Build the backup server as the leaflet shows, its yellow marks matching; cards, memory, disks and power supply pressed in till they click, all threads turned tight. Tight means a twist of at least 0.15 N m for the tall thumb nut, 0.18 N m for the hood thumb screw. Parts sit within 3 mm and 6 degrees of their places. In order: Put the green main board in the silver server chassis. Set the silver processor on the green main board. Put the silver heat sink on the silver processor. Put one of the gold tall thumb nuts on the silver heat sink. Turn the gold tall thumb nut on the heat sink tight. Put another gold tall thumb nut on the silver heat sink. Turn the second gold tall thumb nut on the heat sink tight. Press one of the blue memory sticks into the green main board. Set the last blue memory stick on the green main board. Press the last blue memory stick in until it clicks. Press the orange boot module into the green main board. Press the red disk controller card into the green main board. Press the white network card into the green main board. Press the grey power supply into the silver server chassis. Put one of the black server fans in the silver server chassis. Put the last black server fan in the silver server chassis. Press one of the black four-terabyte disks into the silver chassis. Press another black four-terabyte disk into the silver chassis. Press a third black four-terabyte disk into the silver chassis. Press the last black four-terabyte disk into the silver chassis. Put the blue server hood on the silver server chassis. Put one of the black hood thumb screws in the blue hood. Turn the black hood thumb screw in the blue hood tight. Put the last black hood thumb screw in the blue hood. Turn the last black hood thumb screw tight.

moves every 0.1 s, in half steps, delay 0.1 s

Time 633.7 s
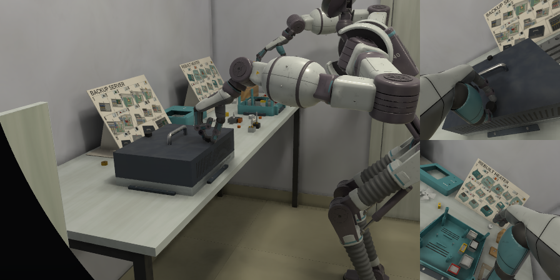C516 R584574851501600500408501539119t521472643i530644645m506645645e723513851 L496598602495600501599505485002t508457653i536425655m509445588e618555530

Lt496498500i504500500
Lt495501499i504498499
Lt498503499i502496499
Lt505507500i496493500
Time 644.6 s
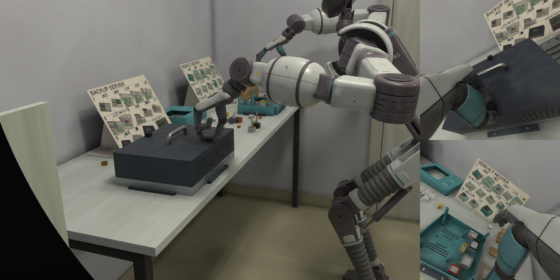C516 R584574851501600500408501539119t521472643i530644645m506645645e723513851 L496598601495600501599505485010t521462653i523419654m509445588e618555530

Lt497491498i504509498
Lt495490498i505510498
Lt495488498i506511498
Lt495487499i506512498
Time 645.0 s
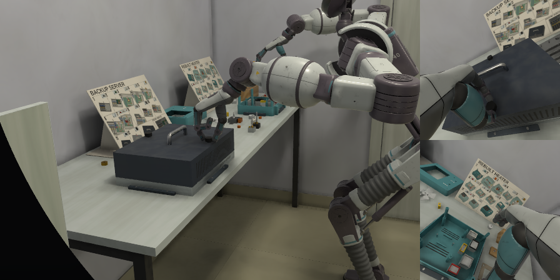C516 R584574851501600500408501539119t521472643i530644645m506645645e723513851 L496598601495600501599505485009t517461653i527420654m509445588e618555530

Lt496486499i505512498
Lt498486498i503512497
Lt500487498i501511497
Lt496497500i503502500
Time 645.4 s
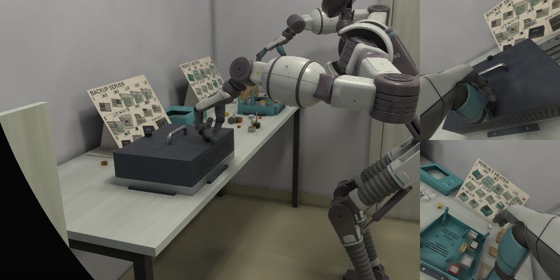C516 R584574851501600500408501539119t521472643i530644645m506645645e723513851 L496598602495600501599505485001t508457653i536425655m509445588e618555530

Lt495500500i504499500
Lt497502500i504497500
Lt502506500i499494500
Lt509509500i491491500
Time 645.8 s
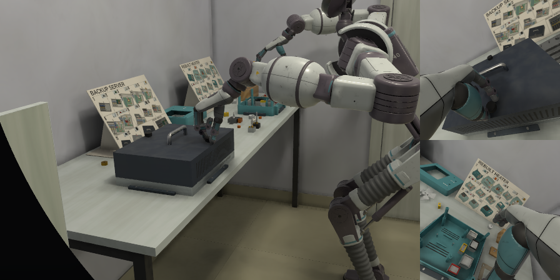C516 R584574851501600500408501539119t521472643i530644645m506645645e723513851 L496598601495600501599505485000t503455653i541426654m509445588e618555530

Lt516509500i485491500
Lt515507500i485494500
Lt510501499i491501499
Lt505494499i497507499
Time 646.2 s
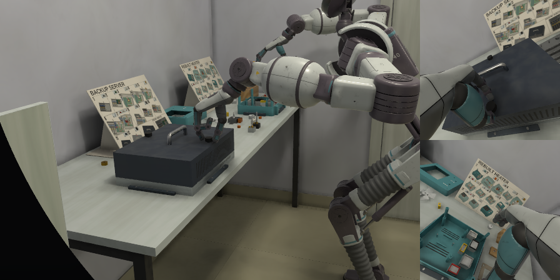C516 R584574851501600500408501539119t521472643i530644645m506645645e723513851 L496598601495600501599505485014t517465653i527415655m509445588e618555530

Lt502489498i500511498
Lt499490498i501510498
Li502509498
Lt497491498i503509498
